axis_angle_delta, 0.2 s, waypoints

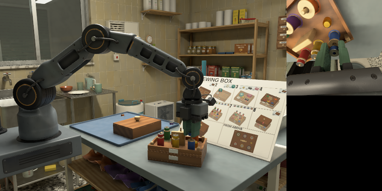R 427 -433 111, 0 0 -100, 9 -100 0, 20. Base. Camera -229 -947 381, 64 75 -17, 76 -65 -2

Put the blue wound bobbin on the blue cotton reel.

position: 0.0 0.0 -0.6; gripper: 1.6
base: 0.0 0.0 0.0
